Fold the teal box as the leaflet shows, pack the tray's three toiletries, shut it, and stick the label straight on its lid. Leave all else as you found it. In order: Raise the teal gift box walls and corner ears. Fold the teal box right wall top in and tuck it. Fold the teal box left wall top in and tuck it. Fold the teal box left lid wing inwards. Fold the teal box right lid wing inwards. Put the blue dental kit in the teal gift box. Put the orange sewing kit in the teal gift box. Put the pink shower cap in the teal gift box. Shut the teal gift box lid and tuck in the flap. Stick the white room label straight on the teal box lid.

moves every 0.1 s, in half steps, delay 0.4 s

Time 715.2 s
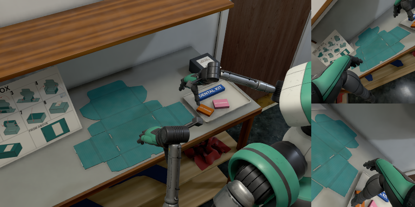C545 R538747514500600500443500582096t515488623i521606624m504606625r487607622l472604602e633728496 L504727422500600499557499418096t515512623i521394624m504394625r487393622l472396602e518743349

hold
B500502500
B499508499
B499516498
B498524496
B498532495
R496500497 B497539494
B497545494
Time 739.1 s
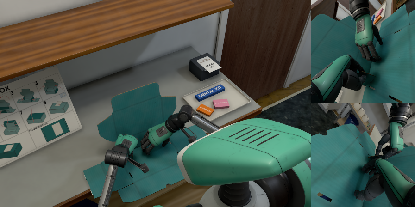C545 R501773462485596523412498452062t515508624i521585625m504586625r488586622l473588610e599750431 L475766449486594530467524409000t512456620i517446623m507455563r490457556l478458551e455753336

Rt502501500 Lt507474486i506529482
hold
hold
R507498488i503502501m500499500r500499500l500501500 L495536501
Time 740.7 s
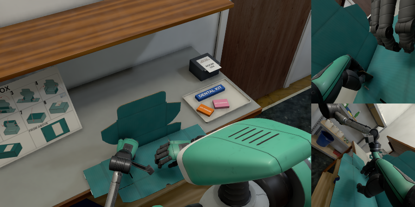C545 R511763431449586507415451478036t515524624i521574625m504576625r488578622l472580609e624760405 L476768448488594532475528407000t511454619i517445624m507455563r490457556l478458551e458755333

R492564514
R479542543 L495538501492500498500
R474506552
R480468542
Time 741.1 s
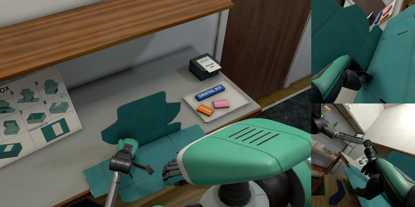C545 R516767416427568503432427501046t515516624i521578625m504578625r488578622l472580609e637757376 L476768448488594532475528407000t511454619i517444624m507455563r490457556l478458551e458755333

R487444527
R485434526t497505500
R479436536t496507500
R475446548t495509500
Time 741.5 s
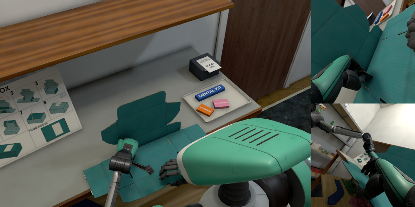C545 R512773424426567503433426503050t517513624i521578625m504578625r488578622l472580609e633760377 L476768448488594532476528407000t511453619i517444624m507455563r490457556l478458551e458755333

R469460556t495509500
R465476563t495509500
R463492567t495509499
R465508563t495508499
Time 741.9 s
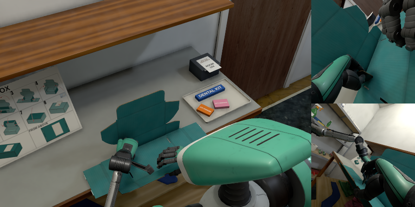C545 R510760429426567503433426503052t518511624i521578625m504578625r488578622l472580609e631761385 L476768448488594532476528407000t511453619i517444624m507455563r490457556l478458551e458755333

R469518556t494508499
R481514537t494506499
R493504517t494501499i500502500m500502500r500502500l500502500
R504478500496504495500t495492500i500508500m500508500r500508500l500508500e503500499
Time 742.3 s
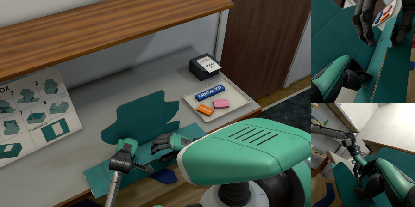C545 R503756441426567503433426503047t517515625i521578625m504578625r488578622l472580609e623763396 L476768448488594532476528407000t511453619i517444624m507455563r490457556l478458551e458755333

R511456497489508491500t495486500i500510500m500510500r500510500l501508500
R509450517480514486500t496484500
R502458540472518481500t497487500
R498464555466520478500t499492499
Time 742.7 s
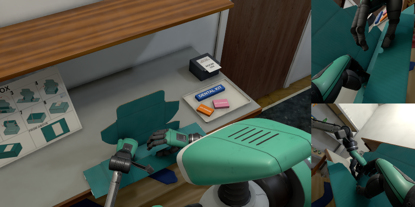C545 R501757446426567502433426504043t515521624i521579625m504579625r488579622l472581609e618763401 L476768448488594532476528407000t511453619i517444624m507455563r490457556l478458551e458755333

R498468552467520481500t503498500l500501500
R497480533479514488500t504502500
Rt503503501l499501500
R498502503t502503500
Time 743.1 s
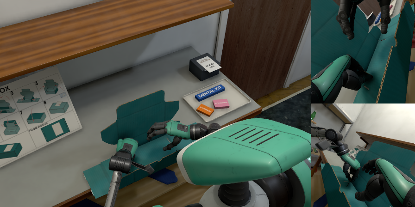C545 R503748450434575499427436522069t510503624i521588625m504588625r488588622l473589609e617763405 L476768448488594532476528407000t511453619i517444624m507455563r490457556l478458551e458755333

Rl500501500
hold
hold
R497504505
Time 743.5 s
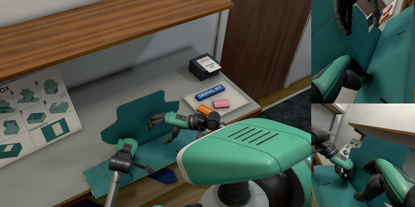C545 R503744455439579494425445535069t514504624i521588625m504588625r488588622l472590609e612761411 L476768448488594532476528407000t511453619i517444624m507455563r490457556l478458551e458755333

R494508506
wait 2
R497502505
hold
R501504505498500499500
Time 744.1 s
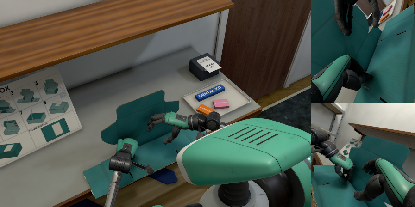C545 R503744455439579494425444535067t515506624i521588625m504588625r488588622l473590609e612761411 L476768448488594532476528407000t511453619i517444624m507455563r490457556l478458551e458755333

R528516516482508499500 L493536505478500490500
R558530527465516500500e531506467 L487532514462500482500
R577540535452520502500 L482530522453500477500
R577544538451522501500 L480530526454500476500
R576544540452522500500 L484532516467502481500
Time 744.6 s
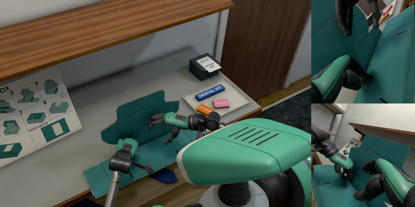C545 R503745456439579494425445536067t515506624i521588625m504588625r488588622l473590609e612761411 L476768448489594531476528407000t511453619i517444624m507455563r490457556l478458551e458755333

R577544538452522500500 L486538504
R578542536452522500500
R577542535452522500500
R577542535452522500500
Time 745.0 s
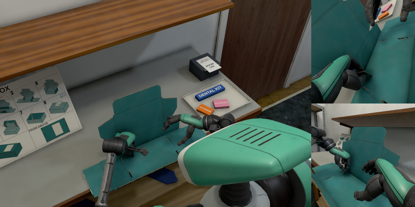C545 R520752461436573478433460562067t515506624i521588625m504588625r488588622l473590609e619762404 L475767451501600507478507403000t512455620i516444624m507455560r490457556l478458551e456751346

R574542532453520501500e517496480 L489542498490498494500
R560528496469514501500e519498463
R539514458487506499500e524498442
R490504446e511502453
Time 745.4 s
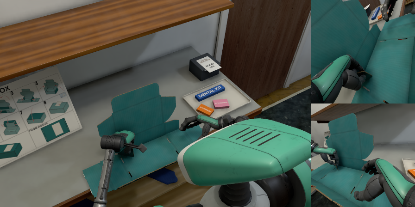C545 R537760467430563465445485582067t515506624i521588625m504588625r488588622l473590609e626761398 L475767451502600505477505403000t512455620i516444624m507455560r490457556l478458551e456749349

R443500462
R426502503
R431504539
R433504551
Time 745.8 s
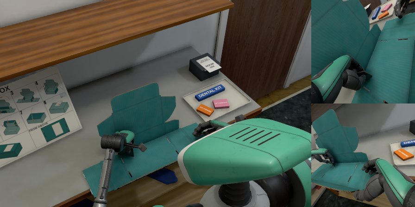C545 R548764463427555460453500588067t515506624i521588625m504588625r488588622l473590609e630761390 L475767451502600504478505403000t512455620i516444624m507455560r490457556l478458551e456749349

R427502541
R423502517t501502501
R425504493t501503501
R440504467
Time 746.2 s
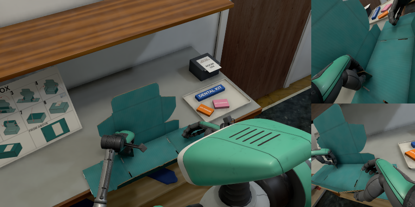C545 R535764464427555460452500588069t515504624i521588625m504588625r488588622l473590609e626762393 L475767451502600504478505403000t512455620i516444624m507455560r490457556l478458551e456749349

R457502451
R470504443
R475504444500500500500
R484504463t501500500
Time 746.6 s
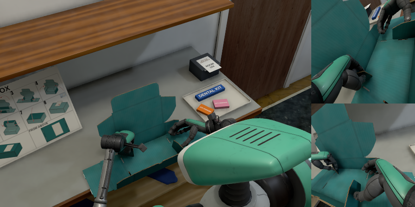C545 R521764466427555460452500588068t514505625i521588625m504588625r488588622l473590609e618764401 L475767451502600505478505403000t512455620i516444624m507455560r490457556l478458551e456749349

R492504490
R504504533t501499500
R515504569t501498499
R527504585e494492545
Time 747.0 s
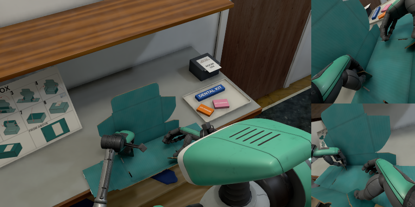C545 R516764454427556460452500588065t515507625i521588625m504588625r488588622l473590609e617765394 L475767451502600504478505403000t512455620i516444624m507455560r490457556l478458551e456749349

R535504583t499498500
R551504567t499499500
R563504551
R545504531
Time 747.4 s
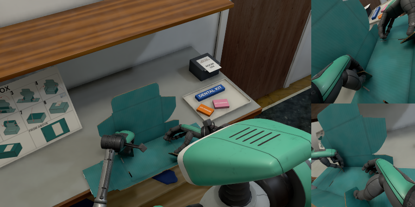C545 R518764461427556460452500588066t516507624i521588625m504588625r488588622l473590609e617765397 L475767451502600504478505403000t512455620i516444624m507455560r490457556l478458551e456749349

R515502514
R497504505
hold
hold
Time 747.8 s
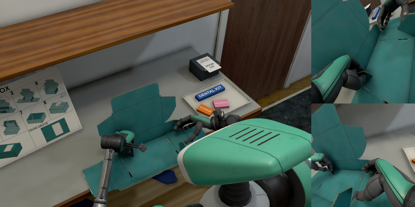C545 R530764473427555460452499588068t515505624i521588625m504588625r488588622l473590609e619763403 L475767451502600504478505403000t512455620i516444624m507455560r490457556l478458551e456749349

hold
R494504506
hold
hold
hold
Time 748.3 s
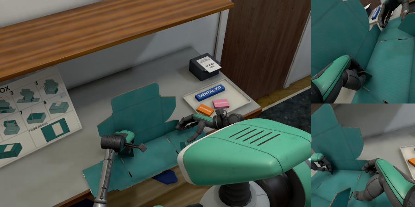C545 R531764473427555460452500588067t515505624i521588625m504588625r488588622l473590609e620762403 L475767451502600504478505403000t512455620i516444624m507455560r490457556l478458551e456749349

R501500526520504493500t500496500i500505500m500505500r500505500l500505498 L492542493497500498500
R507494548542508487500t500493500i500507500m500507500r500507500l499507497 L494544490503500502500
R510490559553508485500 L495544488507500504500
R510496554553508485500i500503500 L497542489506500501500
R506520545547506479500m500502500 L497538494501500498500
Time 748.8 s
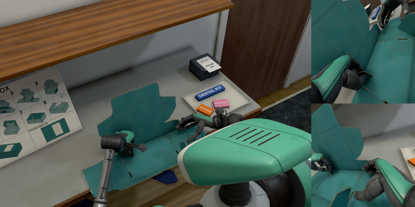C545 R530764473427556460452500588068t515505624i521588625m504588625r488588622l473590609e620762403 L475767451502600504478505403000t512455620i516444624m507455560r490457556l478458551e456749349

R500544532539506477500
R496550519524504482500
R496540507511496490500
R488524497509474489500
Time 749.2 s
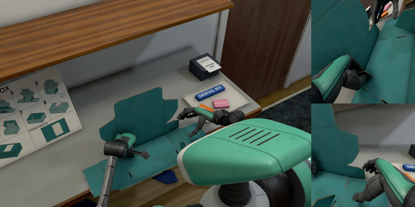C545 R533762484432572485455475586081t515499624i521595626m504594625r488595622l473593608e622761405 L476768450497599514477512403000t511455620i516444624m507455560r490457556l478458551e456752344

R478520490514450485500t497500500e510474550
R472518484521440480500t495498500e502474557
R472518481526440478500t494497500
R475518476535442479500t492496500
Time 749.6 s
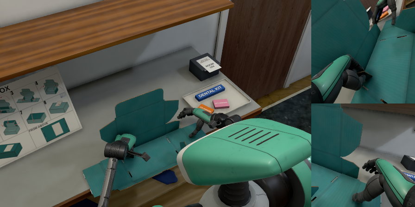C545 R534770489441581502452464580081t517499624i521595626m504595625r488595622l473593608e622761404 L476768450497599515477514404000t511455620i516444624m507454560r490457556l478458551e456752343

R480520475542446483500t491495499
R487520471548450486500t490494499
R489522471551450493500t489493498
R495522469548446498500t489493498
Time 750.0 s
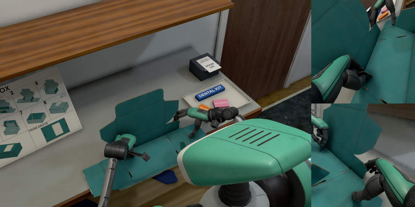C545 R530770486454589493422464551078t520502625i521595626m504595625r488595622l473593608e623755416 L476768450497599515477514404000t511455620i516444624m507454560r490457556l478458551e456752343

R498524468541444501500t488491498 L497536498495500497500
R495524476524460502500t489490497i506504499 L499542495509500505500
R490522481510478503500t492489497i508507499 L502546489522502513500
Rt495489497i509510499 L501544487517502510500
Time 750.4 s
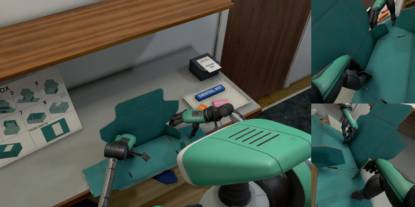C545 R529769481465593509407464509077t520503625i519596625m503593626r488595622l473593608e625752420 L476768450497599515477514404000t511455620i517444624m507454560r490457556l478458551e456752343

R490516481t498490498i510511499m503504500
R509494477499498497500t501490499i510513499m503504500
R526474476499506497500t503492499i508513498m503505500
R522472485500506500500t505496500i507513498m501502500 L500540500
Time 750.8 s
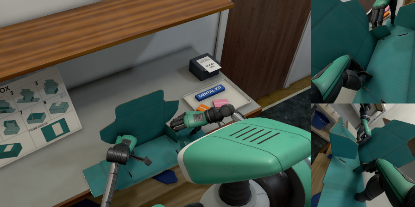C545 R530770479461590519409464482074t509501624i515587626m501593625r488595622l473593608e626751420 L476768450491596525477523405000t511454619i517444624m507454562r490457556l478458551e457754337

R508486493t505505502i504510498m499500500
Rt504507502m499499500
hold
Ri502506498
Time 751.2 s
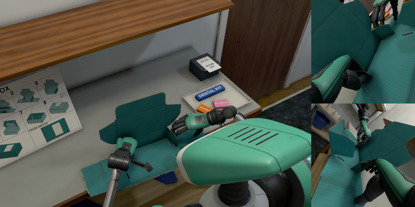C545 R532768475462590519408465483088t509491623i523593626m505596625r488595622l473593608e631750417 L476768449489595530476526407000t511454619i516444624m507454563r490457556l478458551e457755335

Rt501502500i501505498
R494500499496500500500i498501499m499498500r500498500l500501500
R490498497480506498500i497497501m499499500 L497538501485502494500
R488498493463516497500t501511501i497492501m500496500r500496500l500498501 L496536502477502489500
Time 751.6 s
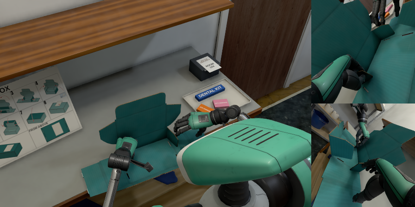C545 R534766475462590520408465484084t514497625i525597625m505596625r488595622l473594608e632750416 L476768449489595530476526407000t511454619i516444624m507454563r490457556l478458551e457755335

R484500491452520495500t501524500i498486501m500493500l500498501 L496534507471502486500
R484502491449522496500t501530498i499484500m500491499r500495500l500496501 L496532507471500486500
R485500494450522494500t502533494i499481499m500488499l500497501 L495532504478500490500
R485500494450522494500t502523494i499487498m500489499
